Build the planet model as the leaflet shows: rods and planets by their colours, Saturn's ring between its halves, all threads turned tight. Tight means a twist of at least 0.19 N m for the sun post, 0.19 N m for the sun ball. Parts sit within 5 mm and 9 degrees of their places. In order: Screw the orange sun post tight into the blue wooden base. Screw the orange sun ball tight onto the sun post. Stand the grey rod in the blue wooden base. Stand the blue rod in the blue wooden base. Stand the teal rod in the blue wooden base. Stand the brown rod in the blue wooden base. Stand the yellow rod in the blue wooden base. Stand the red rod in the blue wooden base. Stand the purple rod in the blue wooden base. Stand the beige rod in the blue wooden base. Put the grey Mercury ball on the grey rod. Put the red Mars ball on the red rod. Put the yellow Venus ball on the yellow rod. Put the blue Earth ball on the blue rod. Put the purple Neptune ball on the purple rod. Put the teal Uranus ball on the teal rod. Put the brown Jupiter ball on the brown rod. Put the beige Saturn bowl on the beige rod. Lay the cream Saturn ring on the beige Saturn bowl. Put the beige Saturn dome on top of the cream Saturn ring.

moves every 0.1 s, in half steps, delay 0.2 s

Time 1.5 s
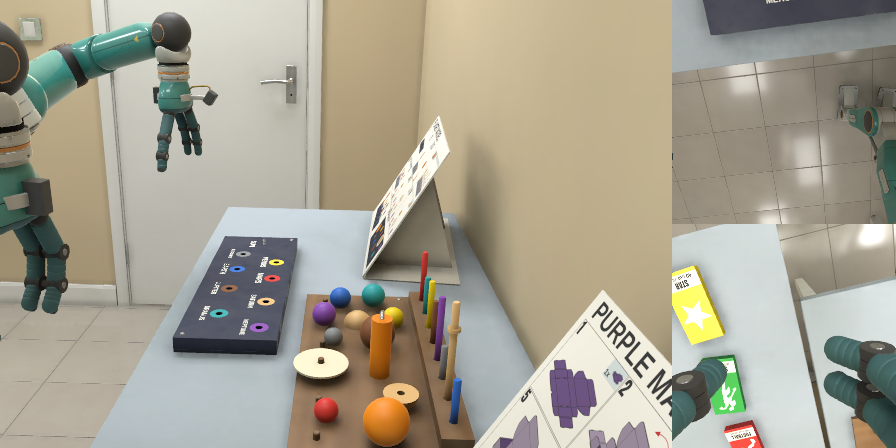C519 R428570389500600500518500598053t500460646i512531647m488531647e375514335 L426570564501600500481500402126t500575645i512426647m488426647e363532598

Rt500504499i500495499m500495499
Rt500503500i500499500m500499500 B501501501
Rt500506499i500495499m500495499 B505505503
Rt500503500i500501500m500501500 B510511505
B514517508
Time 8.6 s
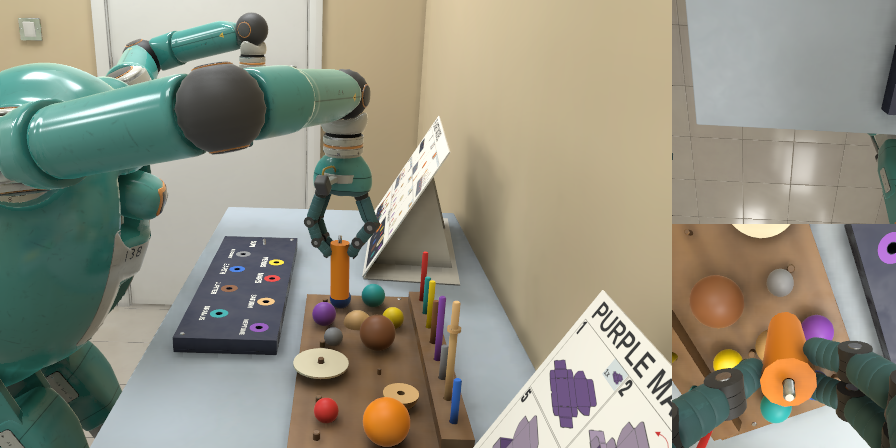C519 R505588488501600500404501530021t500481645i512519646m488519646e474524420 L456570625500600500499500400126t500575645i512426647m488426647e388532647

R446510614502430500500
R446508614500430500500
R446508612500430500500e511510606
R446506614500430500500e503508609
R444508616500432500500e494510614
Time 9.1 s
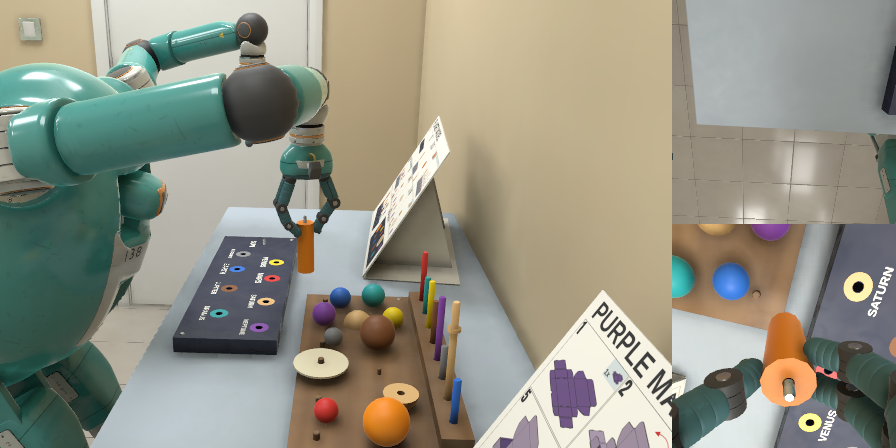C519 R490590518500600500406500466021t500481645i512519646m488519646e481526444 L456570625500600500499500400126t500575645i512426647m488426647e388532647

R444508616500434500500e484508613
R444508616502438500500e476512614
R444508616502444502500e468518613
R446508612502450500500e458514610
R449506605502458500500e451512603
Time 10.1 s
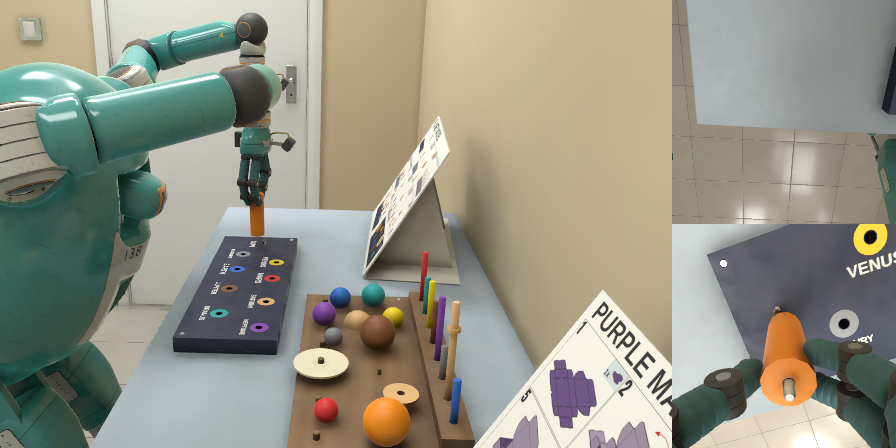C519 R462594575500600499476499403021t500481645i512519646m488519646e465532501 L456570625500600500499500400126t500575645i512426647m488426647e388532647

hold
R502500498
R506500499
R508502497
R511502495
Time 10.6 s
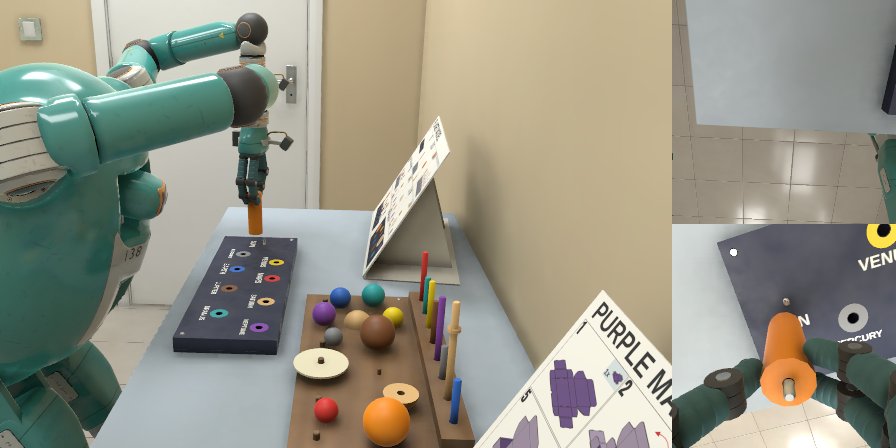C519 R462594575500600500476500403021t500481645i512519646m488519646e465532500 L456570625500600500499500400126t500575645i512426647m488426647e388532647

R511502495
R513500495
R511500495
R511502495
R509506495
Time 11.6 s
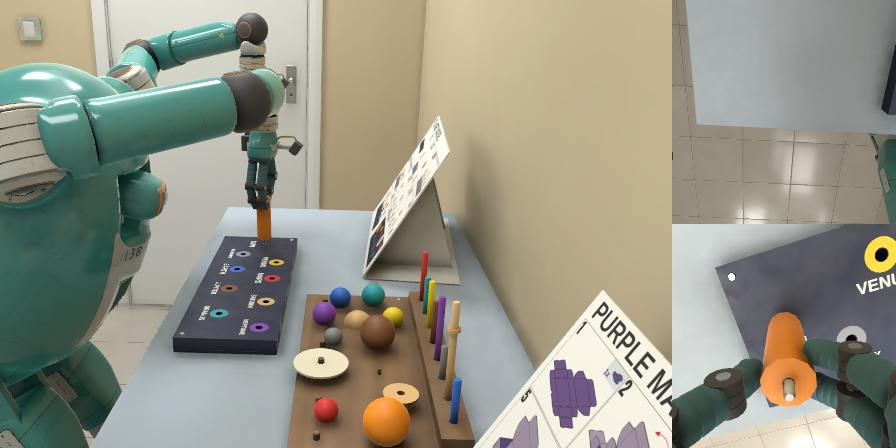C519 R467597574500600500476500403021t500481645i512519646m488519646e467534499 L456570625500600500499500400126t500575645i512426647m488426647e388532647

R500510500
R500506500
hold
hold
R500502500500520500500
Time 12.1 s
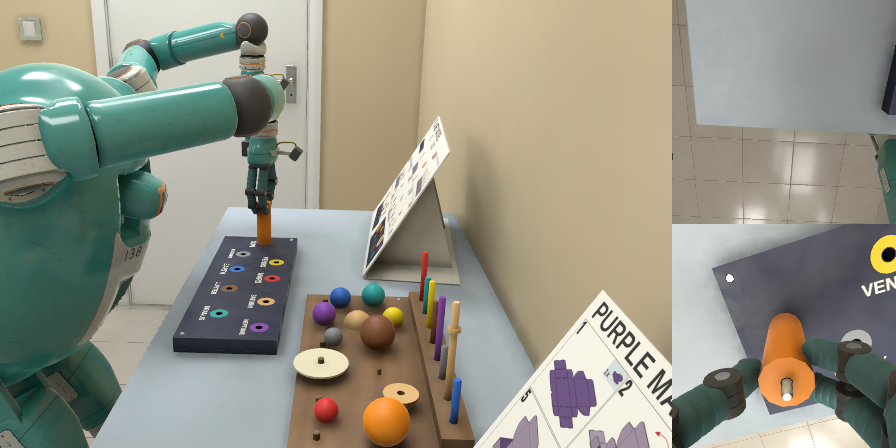C519 R467599574500600500476500403021t500480645i512518646m488518646e467535499 L456570625500600500499500400126t500575645i512426647m488426647e388532647

R500502500500556500500
R500500500500582500500
R500502498500592500500
R500502498500594500500
R500502498498594500500
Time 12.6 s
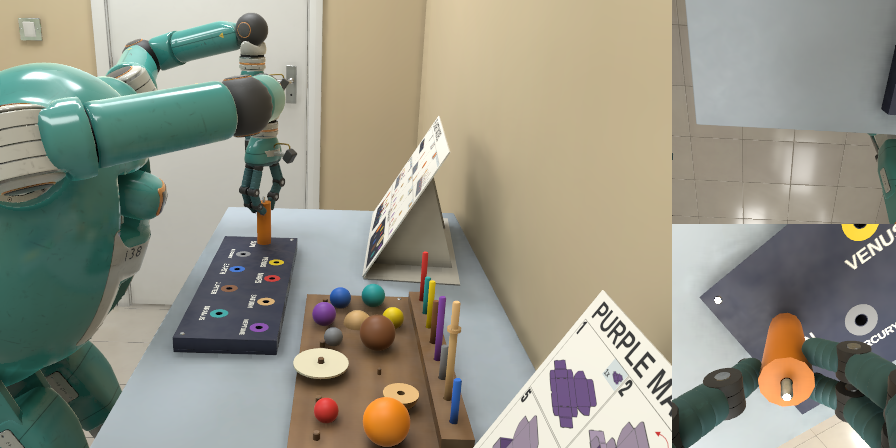C519 R467599574500600501431500428021t500480645i512518646m488518646e467535498 L456570625500600500499500400126t500575645i512426647m488426647e388532647

R500502498498592500500
R500502498500592500500
R500500498500592500500
R500500498500594500500
R500502498500592500500
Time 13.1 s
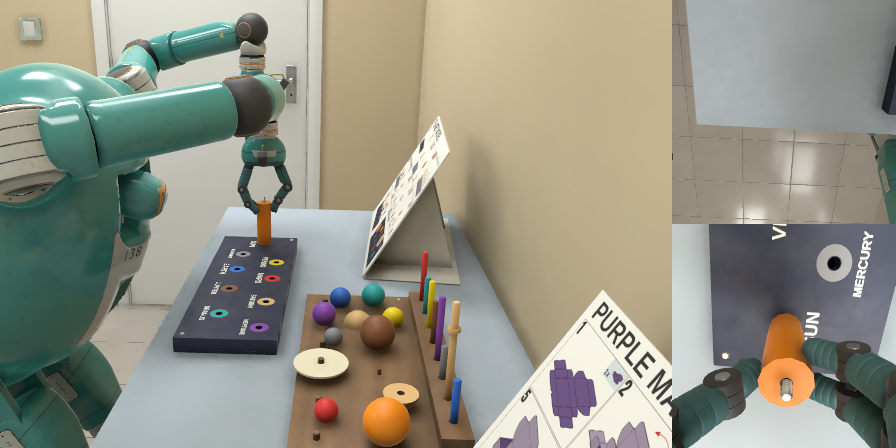C519 R467599573500600500400500504021t500480645i512518646m488518646e468535498 L456570625500600500499500400126t500575645i512426647m488426647e388532647

R500502498500592500500
R500502498500592500500
R498502498500594500500
R498502498500594500500
R498502498500592500500
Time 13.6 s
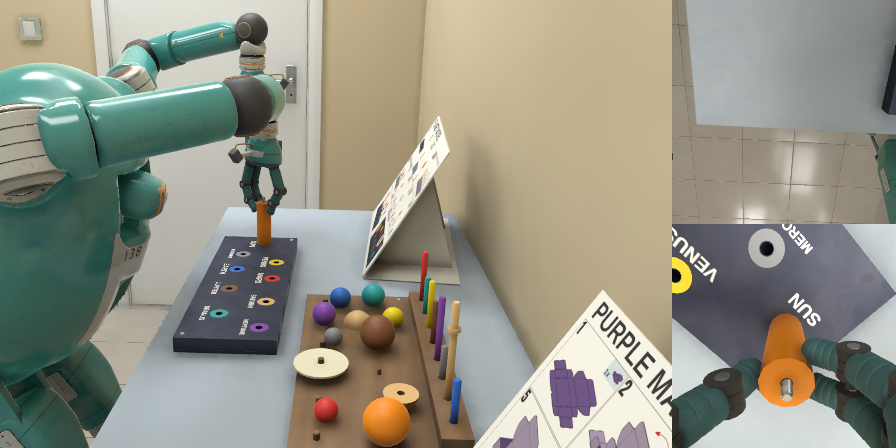C519 R467599573500600500431500572021t500480645i512518646m488518646e468535498 L456570625500600500499500400126t500575645i512426647m488426647e388532647

R498502498500592500500
R498502498500592500500
R498500500500592500500
R498502500500592500500
R498502500500592500500
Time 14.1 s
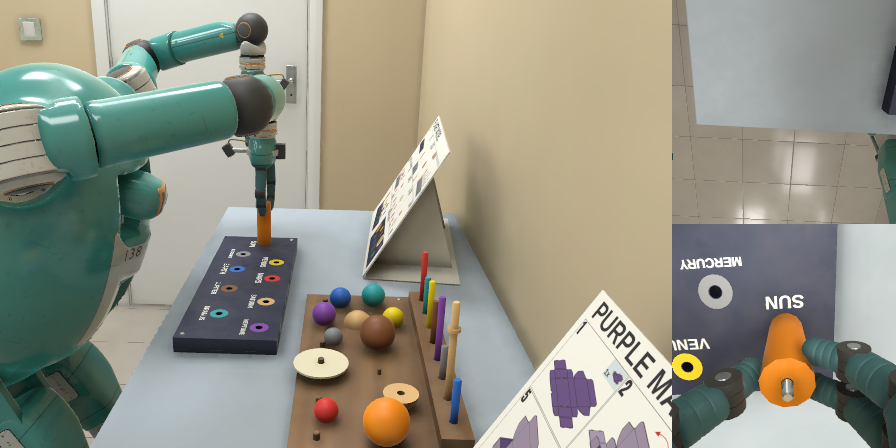C519 R467599573500600500509500600021t500481645i512518646m488519646e468535498 L456570625500600500499500400126t500575645i512426647m488426647e388532647

R498502500500592500500
R498500500500592500500
R498502500500594500500
R498502502500594500500
R498502502500592500500
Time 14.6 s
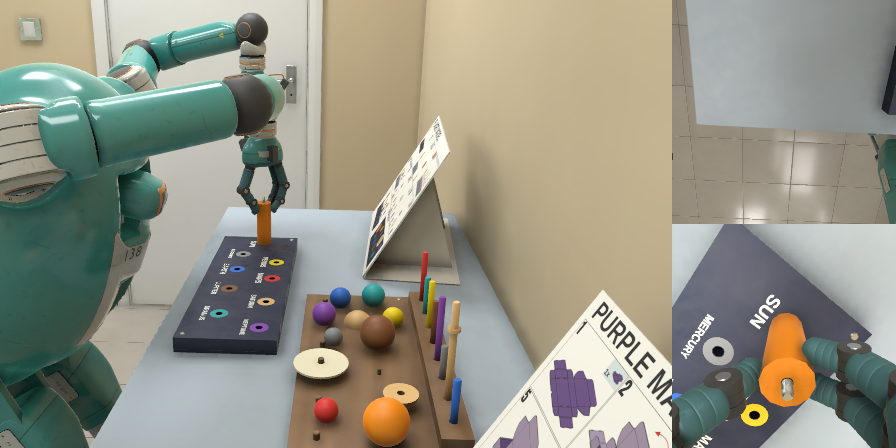C519 R466599573500600500581500559021t500481645i512518646m488519646e468535498 L456570625500600500499500400126t500575645i512426647m488426647e388532647

R500502502500592500500
R500500502500592500500
R500500502500592500500
R500502502500592500500
R500502502500592500500t500512496m500491497
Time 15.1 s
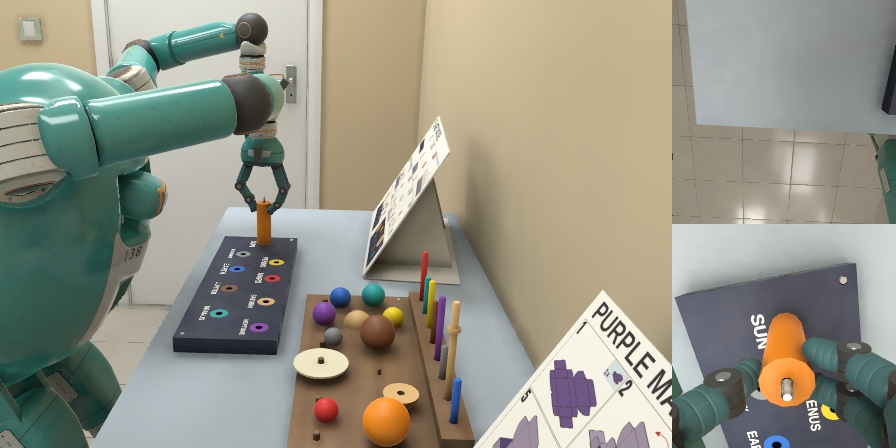C519 R466599573500600500598500478021t500481645i512518646m488519646e467535499 L456570625500600500499500400126t500575645i512426647m488426647e388532647

R500502502500594500500
R502502502500594498500
R502502502500588498500
R500502502500558500500
hold
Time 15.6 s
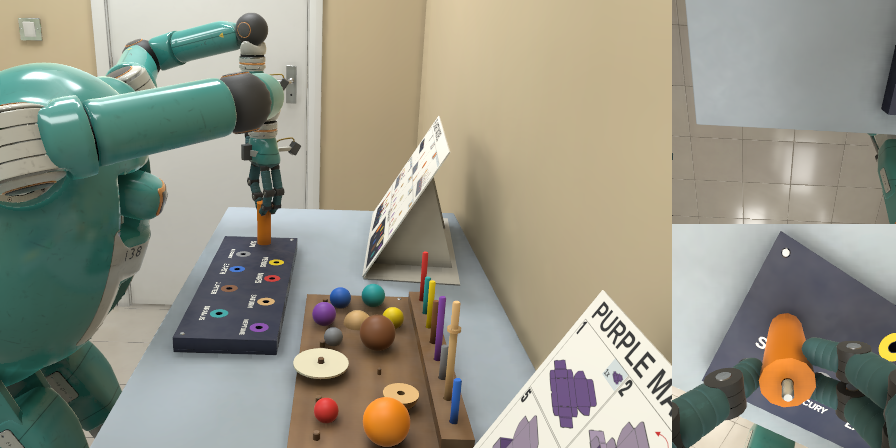C519 R467599574500600500541500409020t500481645i512518646m488519646e467534499 L456570625500600500499500400126t500575645i512426647m488426647e388532647

R500502500500504500500
hold
hold
R500502500500494500500t500509497i500493498m500492498
R500502500500482500500t500503499i500497499m500497499
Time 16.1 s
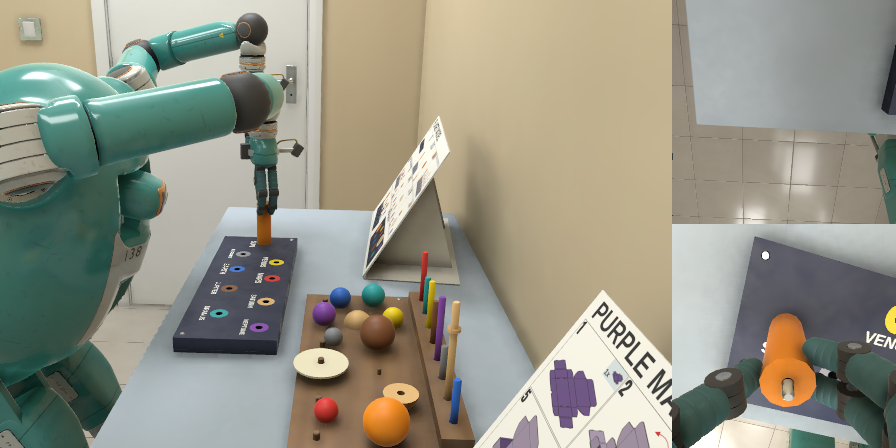C519 R467599574500600500531500405020t500481645i512518646m488519646e467534499 L456570625500600500499500400126t500575645i512426647m488426647e388532647

R500502500500444500500t500499500i500501500m500501500e500500500
R498502500500408500500t500498500i500502500m500502500
R498502500500390500500t500498500m500502500
R498502498500386502500e502506498
R500500498500386500500
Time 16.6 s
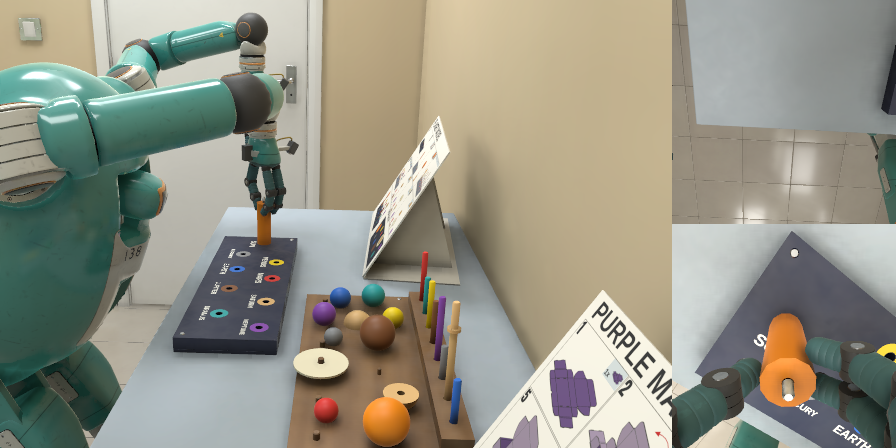C519 R466600574500600500578500437025t500479645i512521646m488521646e467535499 L456570625500600500499500400126t500575645i512426647m488426647e388532647

R500498498500388500500
R500500498500388500500
R500500498500388500500m500499500e502504498
R502500498500386500500
R502500498500388500500
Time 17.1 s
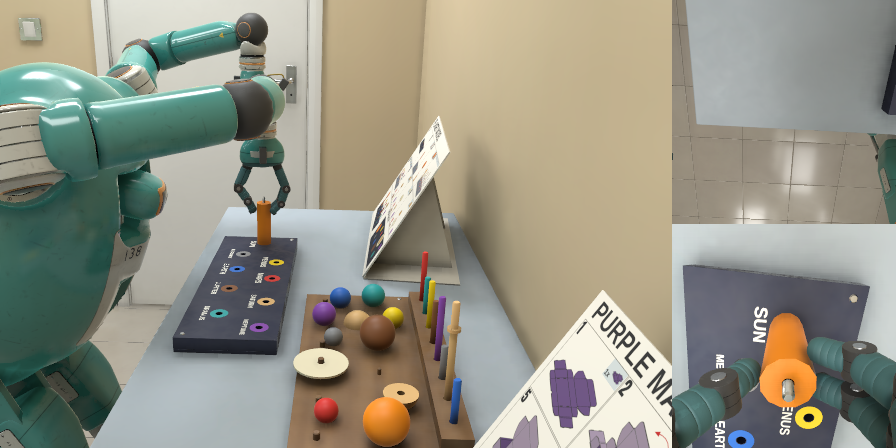C519 R466600573500600500594500535026t500478645i512521646m488521646e468537498 L456570625500600500499500400126t500575645i512426647m488426647e388532647

R500502498500388502500
R502500498500388500500e502502500
R502500500500386500500
R502500500500388500500
R500500500500388500500
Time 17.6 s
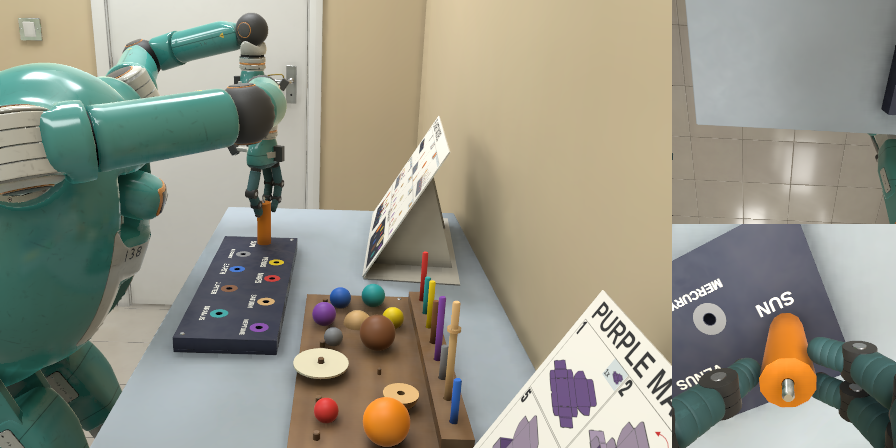C519 R467600573500600500517500599026t500478645i512521646m488521646e468538498 L456570625500600500499500400126t500575645i512426647m488426647e388532647

R502500500500388500500e500500500
R502500500500386500500
R502500500500386500500
R502500500500388500500
R502500500498388500500e498498504
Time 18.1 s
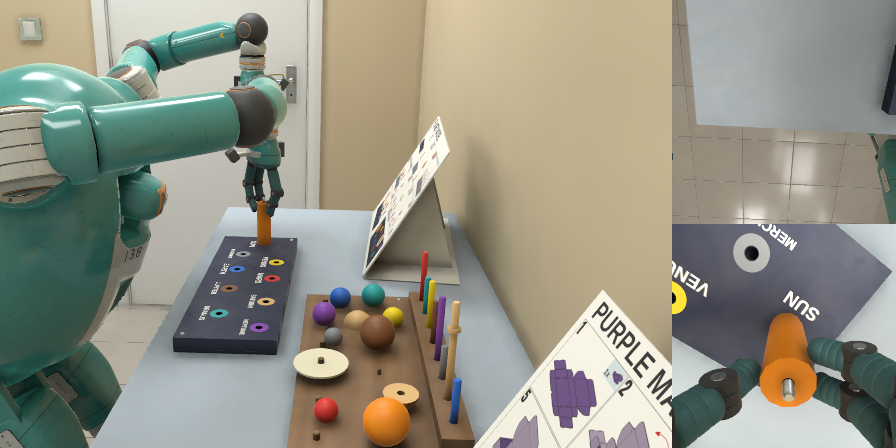C519 R467600573500600501424500565026t500478645i512521646m488521646e468540498 L456570625500600500499500400126t500575645i512426647m488426647e388532647

R502500502500388500500
R500500502500388500500
R500500502500388500500
R500500502500388500500e498498502
R500500502500386500500
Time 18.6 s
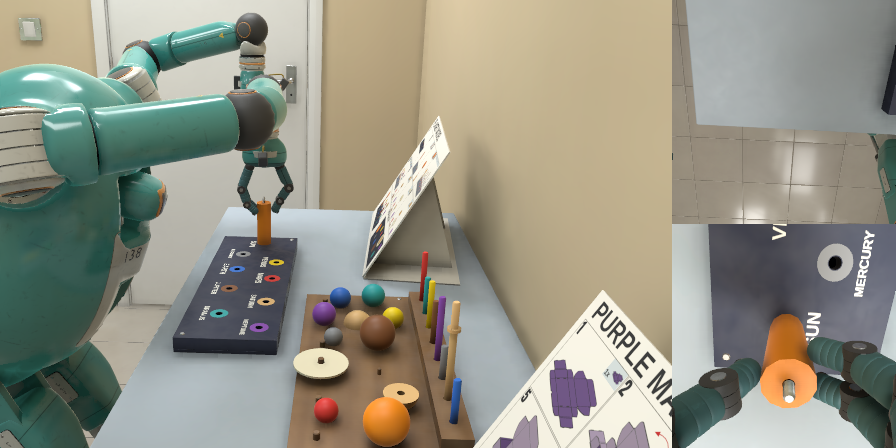C519 R467599574500600500405500468026t500478645i512521646m488521646e468541498 L456570625500600500499500400126t500575645i512426647m488426647e388532647

R500500502500386500500m500500499
R498502502500388500500
R500500500500396500500e500498500
R498500500500434500500
R500500500500474500500
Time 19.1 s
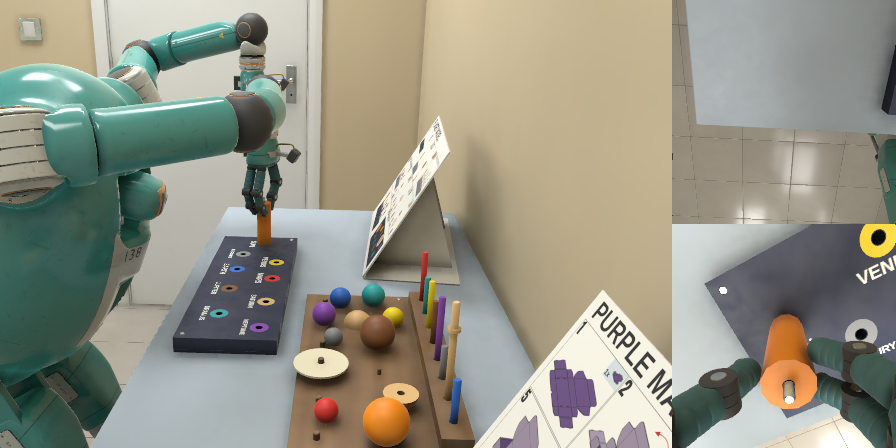C519 R467600574500600500469500405026t500478645i512521646m488521646e468542499 L456570625500600500499500400126t500575645i512426647m488426647e388532647

Rm500499500
hold
Rt500504500i500497500m500502501
R500500500500506500500i500496500
R500500500500510500500t500502500i500496500
R500500500500520500500t500503499i500498500m500498500
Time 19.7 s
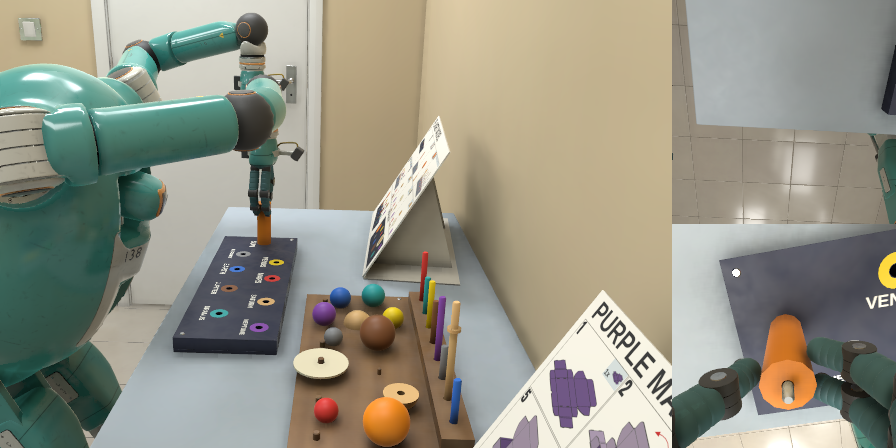C519 R467600574500600500488500401026t500478645i512521646m488522646e468541499 L456570625500600500499500400126t500575645i512426647m488426647e388532647

R500500500500534500500t500509496i500494497m500493498
R500500500500564500500t500512496i500492497m500491498
R500500498500592500500t500507498i500495498m500495499e500496498
R500500498500606500500t500507497i500494498m500495498
R500500498500610500500t500509497i500493498m500494498
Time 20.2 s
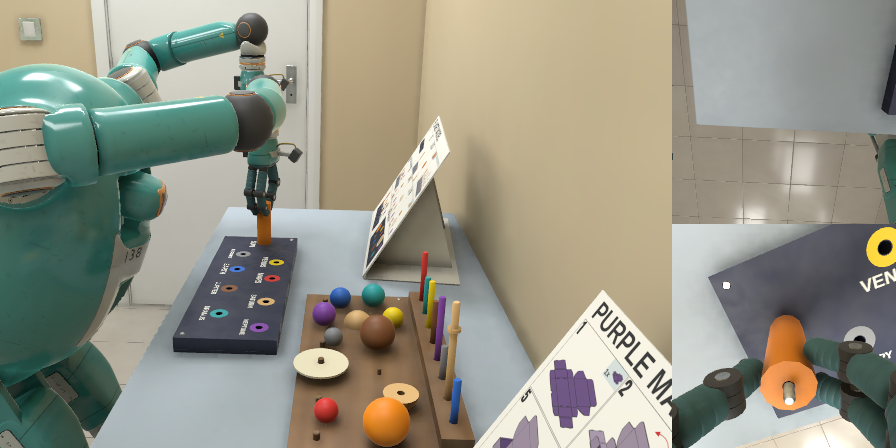C519 R467600574500600500460500408022t500481645i512519646m488521646e468541499 L456570625500600500499500400126t500575645i512426647m488426647e388532647

R500500498500610500500t500510496i500492498m500493498e502496498
R500500500500610500500t500511496m500493498
R500500500500610498500
R500498500500610500500t500511496i500491497m500492498e500494498
R500500500500612500500t500513495i500489496m500490497
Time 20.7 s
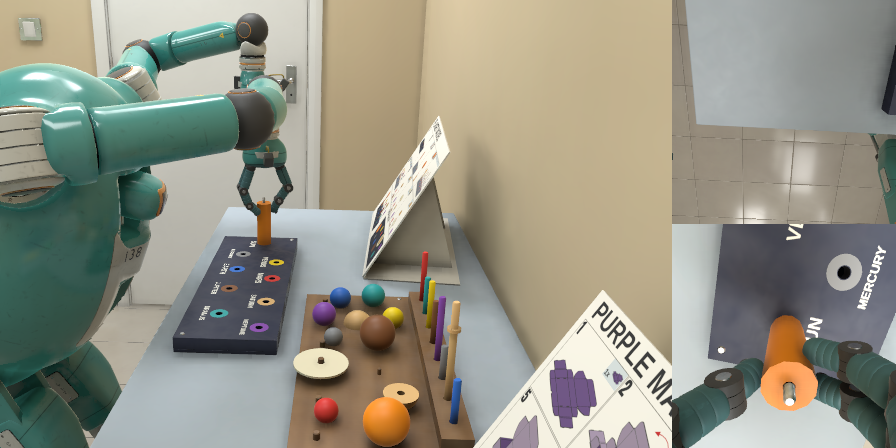C519 R467600573500600500400500494021t500481645i512519646m488521646e468541498 L456570625500600500499500400126t500575645i512426647m488426647e388532647

R500500500500612500500t500515495i500488496m500489497
R500500500500610498500t500516494i500487496
R500500500500610498500i500488496e500492498
R500500500500610500500
R500500500500612500500
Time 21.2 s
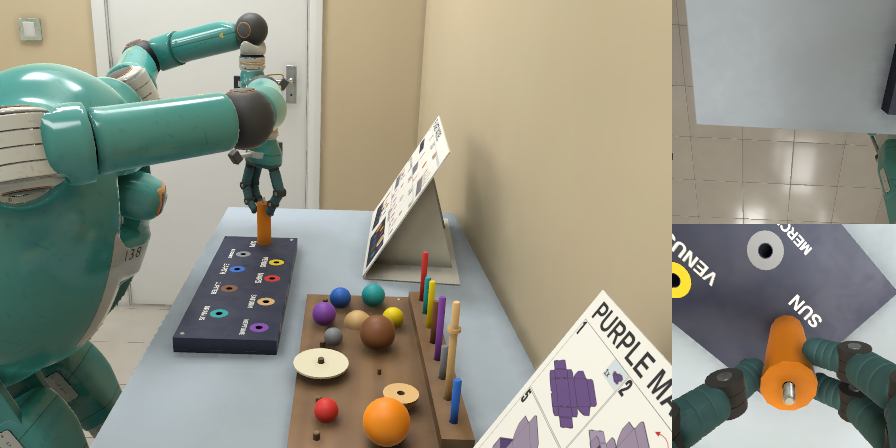C519 R467600573500600500434500575020t500482645i512518646m488520646e468540498 L456570625500600500499500400126t500575645i512426647m488426647e388532647

R500500500500612500500e500494500
R502500500500610498500
R502500502500610500500t500513494i500489496m500490497
R502500502500612500500t500515494i500488496m500489497e498494502
R502500500500612500500
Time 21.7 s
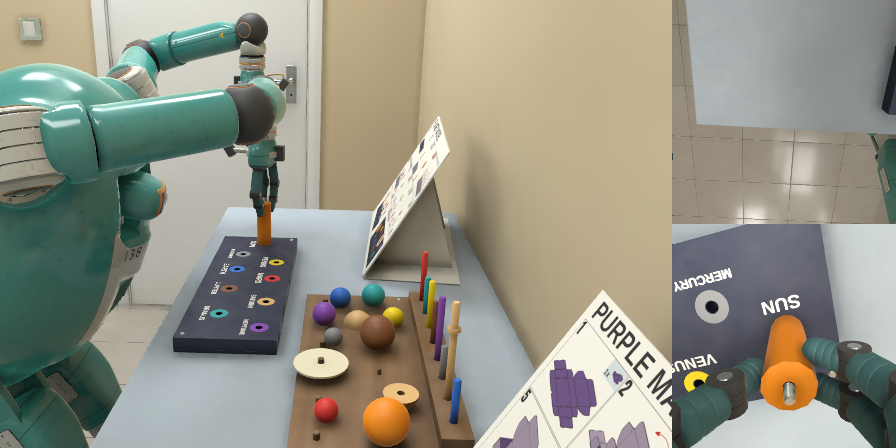C519 R466600573500600500529500596020t500482645i512518646m488520646e468538498 L456570625500600500499500400126t500575645i512426647m488426647e388532647

R502498500500610498500t500513495i500490497m500491497
R502500500500610500500t500515494i500489496m500490497e498490502
R502500500500610500500i500488496m500489497
R502500500500612500500
R502500500500612500500
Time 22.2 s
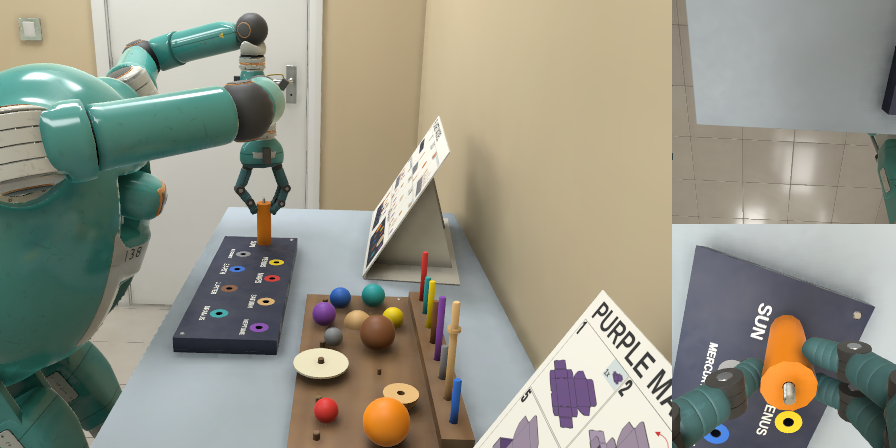C519 R466600574500600500599500516020t500482645i512518646m488520646e467536498 L456570625500600500499500400126t500575645i512426647m488426647e388532647

R502500500500610500500e498490502
R502500500500610500500
R502498500500612500500t500513495i500490497m500491497
R500498500500604500500t500515494i500489496m500490496
R500500500500564500500t500513495i500490497m500491497
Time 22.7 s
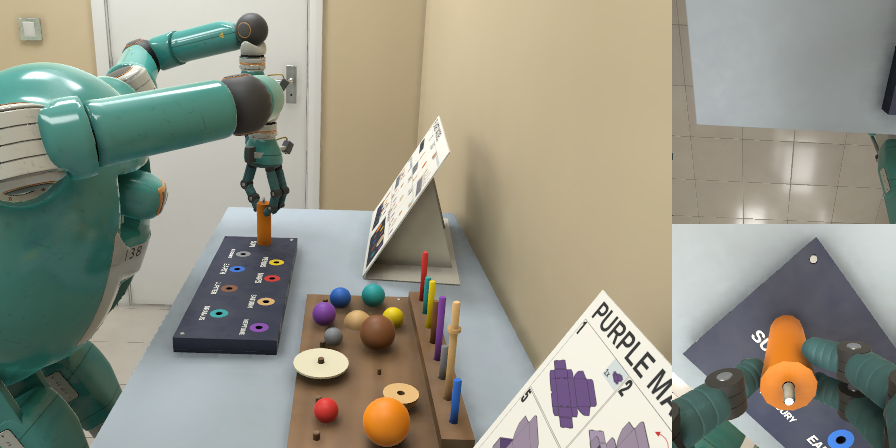C519 R467600574500600500573500432020t500482645i512518646m488520646e467535499 L456570625500600500499500400126t500575645i512426647m488426647e388532647

R498500500500524500500t500510496i500492497m500493498
hold
hold
R498498500500494502500t500509497i500493498m500494498
R498498500500482502500t500503499i500498499m500498499
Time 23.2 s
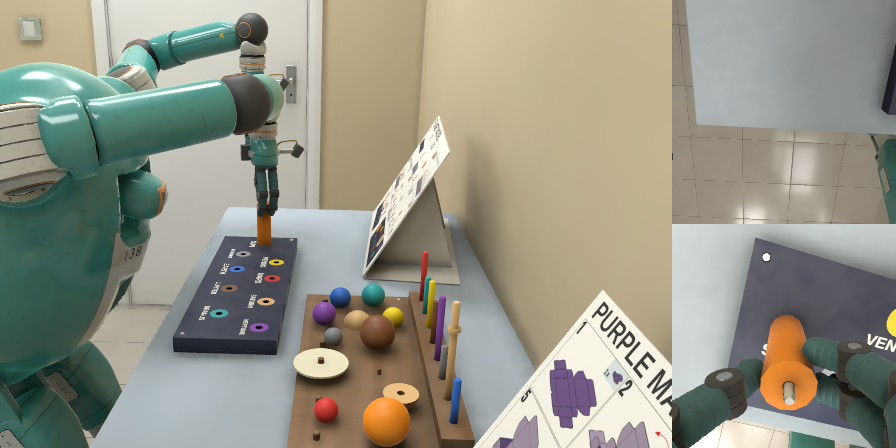C519 R467600574500600500531500405021t500481645i512519646m488520646e467535499 L456570625500600500499500400126t500575645i512426647m488426647e388532647

R498500500500446500500t500499500i500501500m500501500e500498500
R496500498500408500500t500498500i500502500m500502500
R498500498500390500500
R498500498500388500500
R500500498500388500500m500499500e502502498
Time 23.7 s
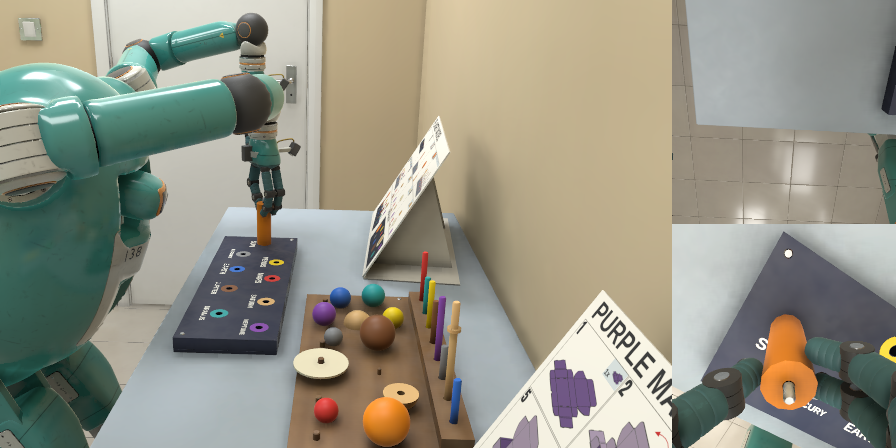C519 R466600574500600500572500431025t500479645i512521646m488522646e467536499 L456570625500600500499500400126t500575645i512426647m488426647e388532647

R500500498500388500500
R500500498500388500500
R500500498500388500500
R502500498500388500500e502506498
R502500498500386500500
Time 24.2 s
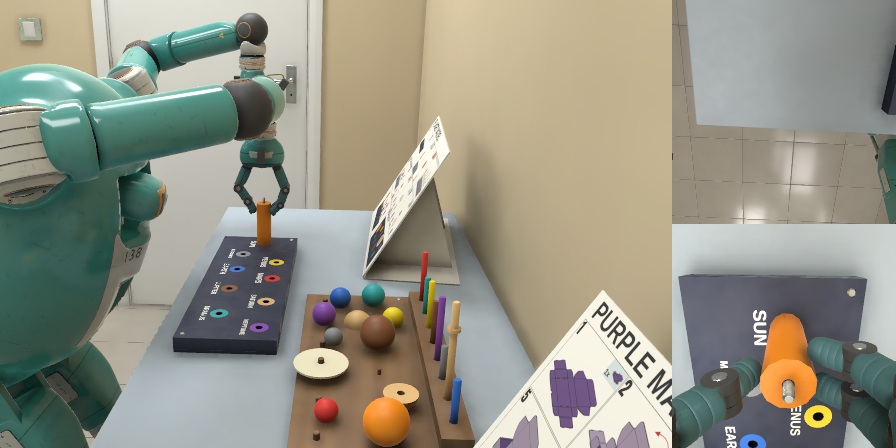C519 R466600573500600500597500526026t500479645i512521646m488521646e468538498 L456570625500600500499500400126t500575645i512426647m488426647e388532647

R502500498500386500500e500500498
R502500498500388500500
R502500498500388500500
R502502498500388502500
R502500500500388500500e500498502
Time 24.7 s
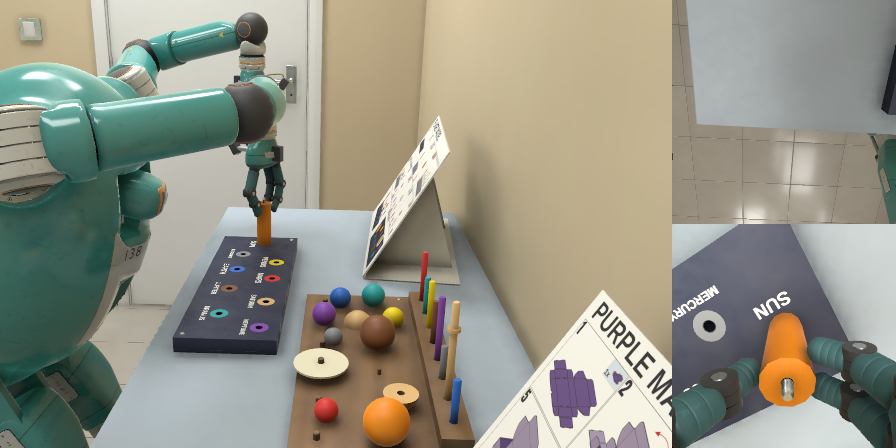C519 R467599573500600500537500593026t500478645i512521646m488521646e468538498 L456570625500600500499500400126t500575645i512426647m488426647e388532647

R502500500500388500500
R502500500500388500500i500499500
R502500502500388500500
R502500502500388500500i500498500
R500500500500386500500e500500502
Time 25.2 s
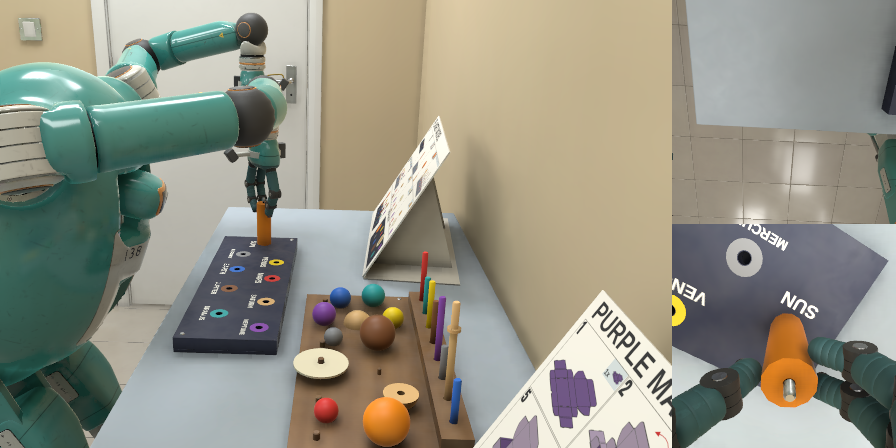C519 R467600573500600500439499579026t500479645i512522646m488521646e468540498 L456570625500600500499500400126t500575645i512426647m488426647e388532647

R500500502500386500500i500498499
R502500502500388500500
R500500502500388500500
R500500502500388500500e498498502
R500500502500388500500
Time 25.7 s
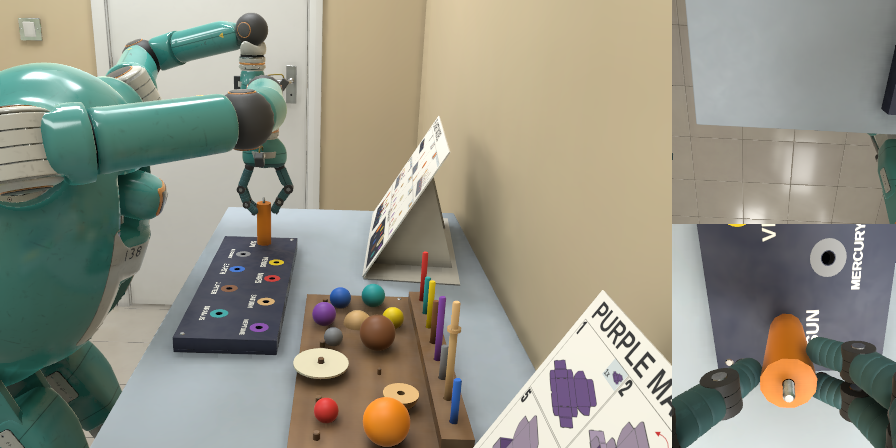C519 R467600573500600500401500488025t500479645i512521646m488521646e468541498 L456570625500600500499500400126t500575645i512426647m488426647e388532647

R500500502500388500500
R498502500500386500500
R498500500500394500500i500499500e500498500
R500500500500432500500
Ri500500501
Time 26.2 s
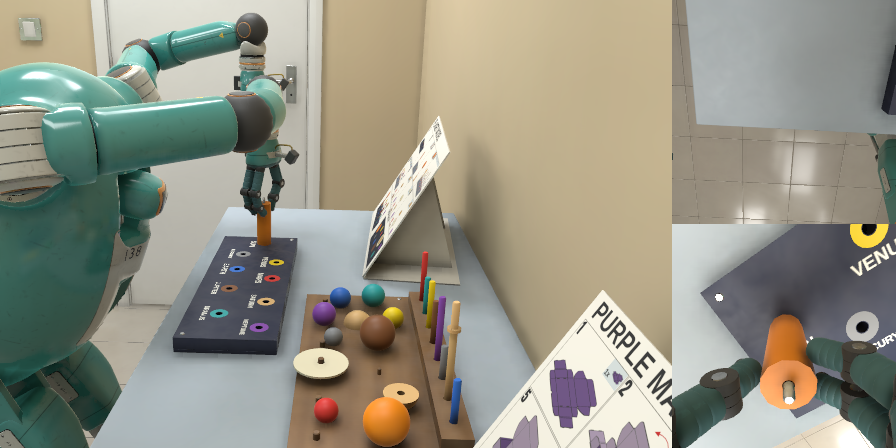C519 R467600574500600500469500405025t500479645i512521646m488521646e468542499 L456570625500600500499500400126t500575645i512426647m488426647e388532647

R500500500
Ri500501500
Rt500504500i500496500m500497500
R500500500500504500500i500495500m500496500
R500500500500510500500t500499500
R500500500500520500500t500503499i500499499m500498499
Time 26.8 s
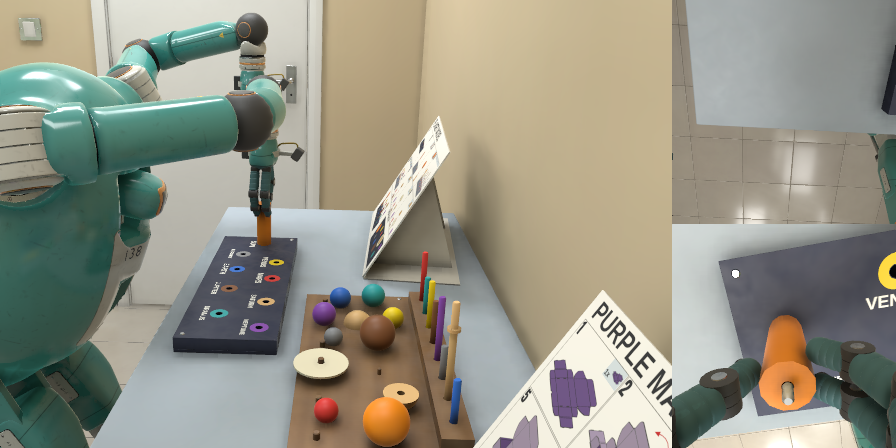C519 R467600574500600500488500401025t500479645i512520646m488521646e468541499 L456570625500600500499500400126t500575645i512426647m488426647e388532647

R500500500500534500500t500510497i500494498m500493498
R500500500500564500500t500517494i500490496m500489496
R500500500500592500500t500518493i500488496m500487496e502496498
R500500500500606500500i500487495m500486495
R500500498500610500500
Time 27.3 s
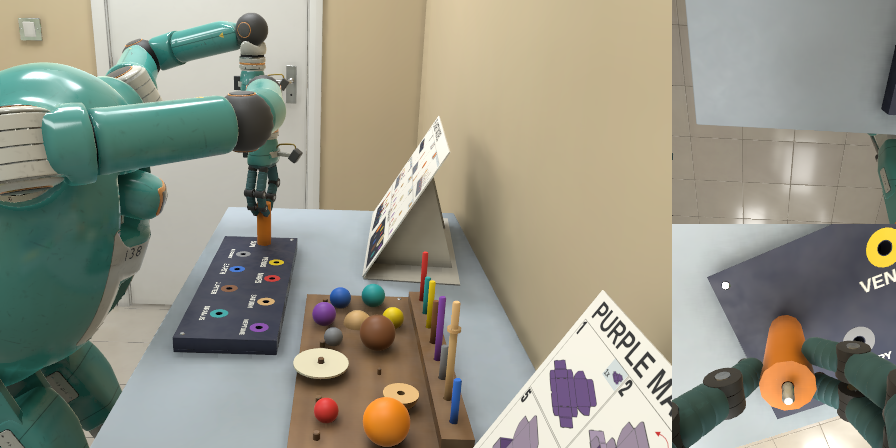C519 R467600574500600500460500408021t500481645i512518646m488520646e468542499 L456570625500600500499500400126t500575645i512426647m488426647e388532647

R500500498500610498500e500494496
R500500498500612498500
R500500500500612500500
R500500500500610500500
R500500500500610500500e500492498
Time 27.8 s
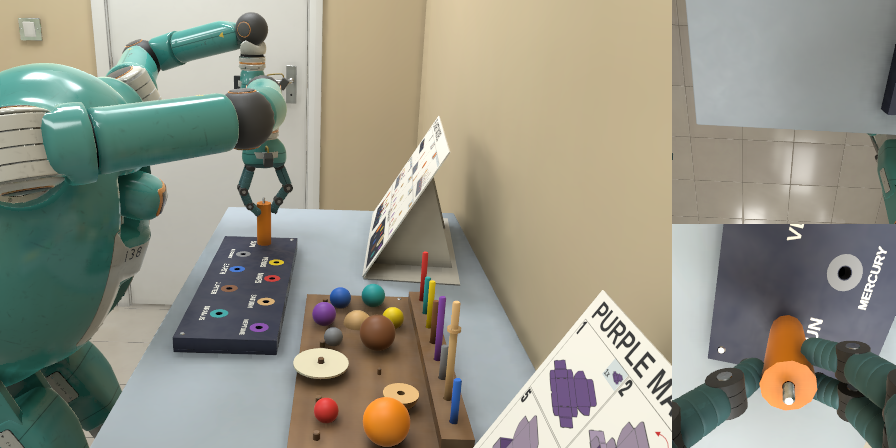C519 R467600573500600500401500483020t500481645i512518646m488520646e468540498 L456570625500600500499500400126t500575645i512426647m488426647e388532647

R500500500500610500500
R500500500500610498500
R500500500500612498500
R500500500500612500500e500492498
R500500500500610500500
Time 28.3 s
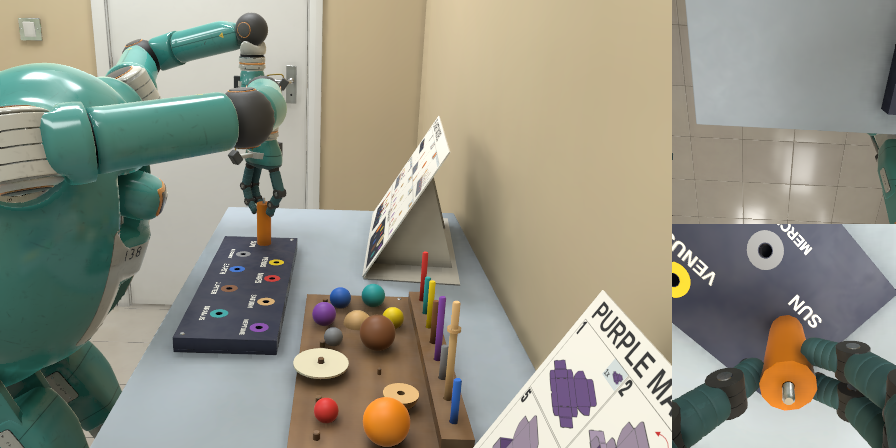C519 R467600573500600500442500581020t500481645i512518646m488519646e468540498 L456570625500600500499500400126t500575645i512426647m488426647e388532647

R500500500500610500500
R500498500500612500500
R500500500500612500500e500492500
R500500500500610498500
R500498500500610498500
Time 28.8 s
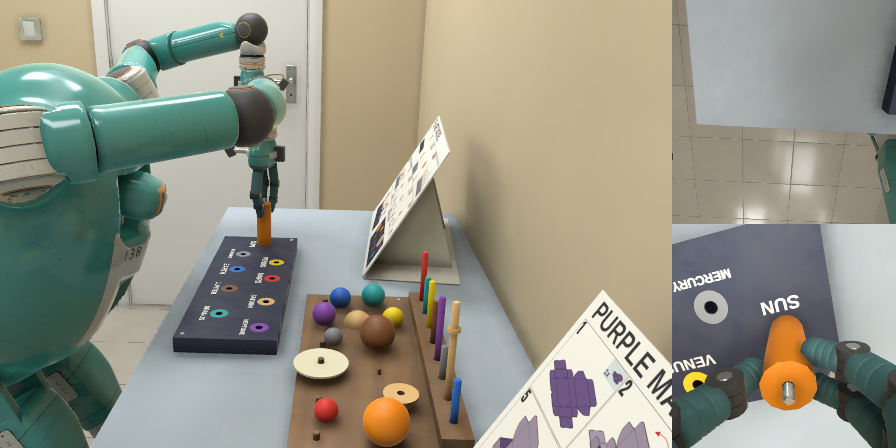C519 R466600573500600500529500596020t500481645i512518646m488519646e468539498 L456570625500600500499500400126t500575645i512426647m488426647e388532647

R502498500500612500500
R502500500500610500500e498494504
R502500500500610500500
R502498500500610500500e498490504
R502500500500612500500
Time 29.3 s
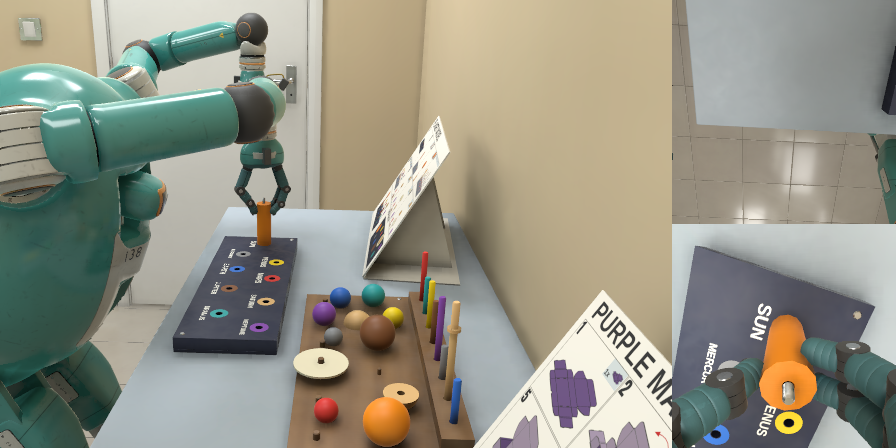C519 R466600573500600500597500526020t500481645i512518646m488519646e468538498 L456570625500600500499500400126t500575645i512426647m488426647e388532647

R502500500500612500500
R500498500500610500500e498490504
R500498500500610500500
R500498500500604500500
R500498500500566500500
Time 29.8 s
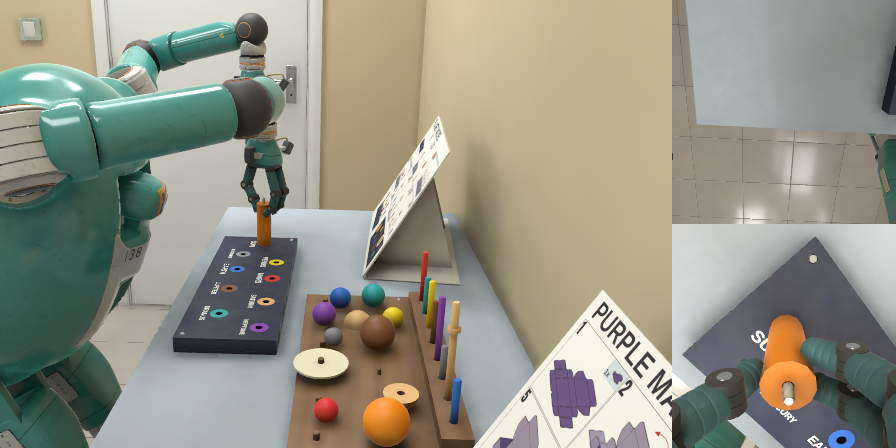C519 R467600574500600500573500432020t500481645i512518646m488519646e467536499 L456570625500600500499500400126t500575645i512426647m488426647e388532647

hold
R498498500500504500500
hold
hold
R498498500500494500500t500513495i500491497m500490497
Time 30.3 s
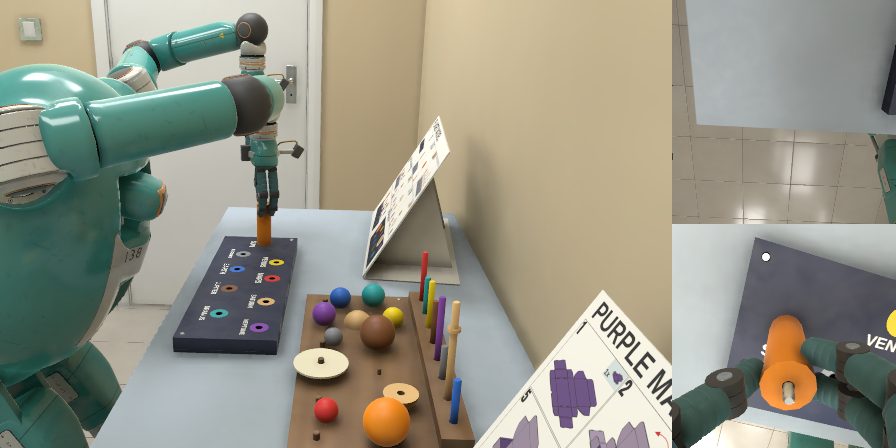C519 R467600574500600500531500405020t500481645i512518646m488519646e467535499 L456570625500600500499500400126t500575645i512426647m488426647e388532647

R498500500500482500500t500504499i500497499m500497499e498494500
R498500500500446502500t500499500i500501500m500501500
R498498500500410502500t500498500i500502500m500502500
R498500498500392500500t500498500m500502500
R498500498500388500500e502504496
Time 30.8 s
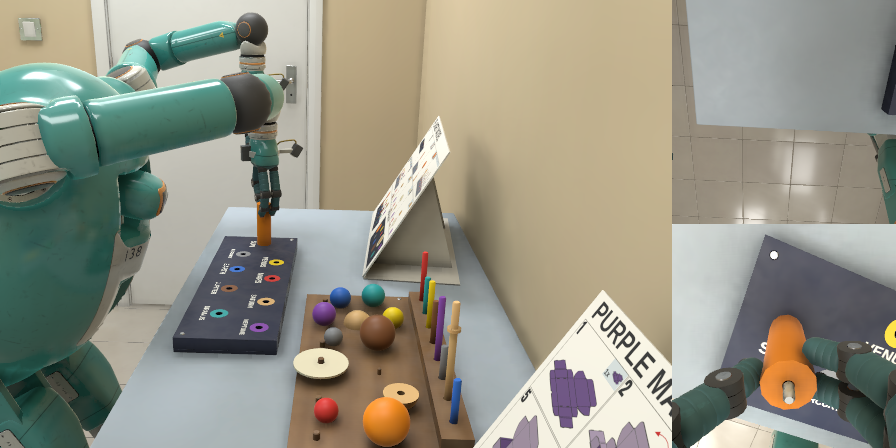C519 R467600574500600500548500412022t500480645i512519646m488520646e467535499 L456570625500600500499500400126t500575645i512426647m488426647e388532647

R498500498500386500500
R500500498500386500500m500499500
R500500498500388500500e502504496
R500500498500388500500
R502500498500388500500
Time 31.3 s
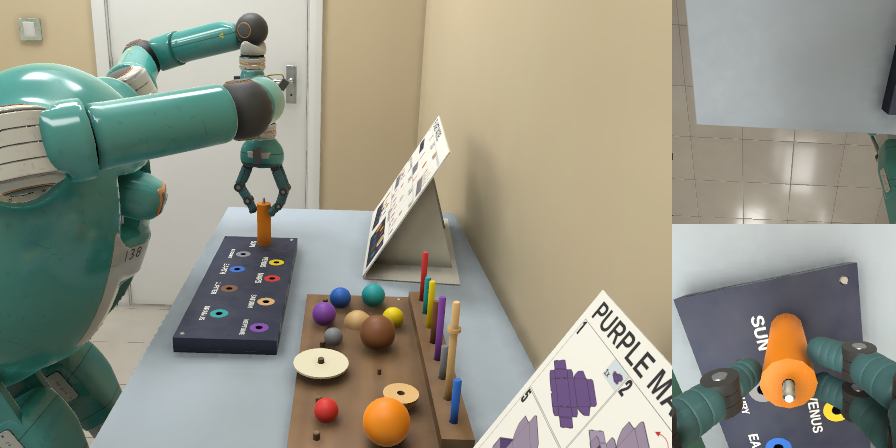C519 R466600573500600500600500496026t500478645i512521646m488522646e468537498 L456570625500600500499500400126t500575645i512426647m488426647e388532647

R502500498500388500500
R502500498500388500500e502504498
R500500498500388500500
R502500498500386500500
R502500498500386500500e500498500
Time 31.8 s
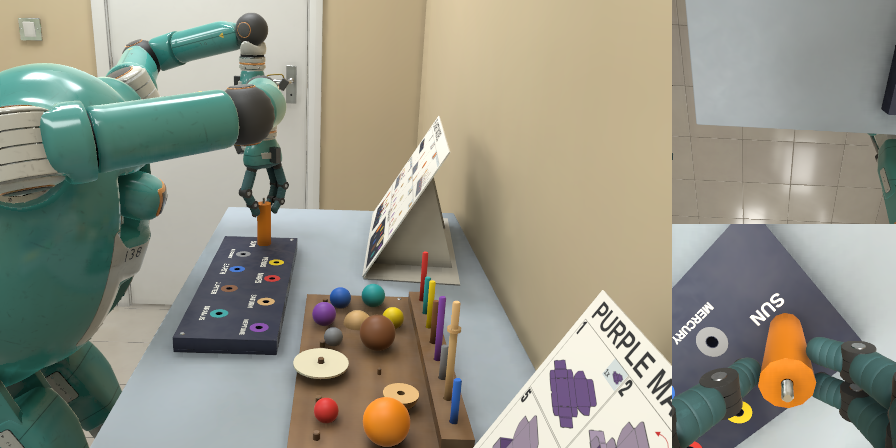C519 R467600573500600500555500583026t500478646i512521646m488521646e468539498 L456570625500600500499500400126t500575645i512426647m488426647e388532647

R502500500498388500500
R502500500498388500500
R502502500500388502500
R502500500500388500500
R502500502500388500500e500500502
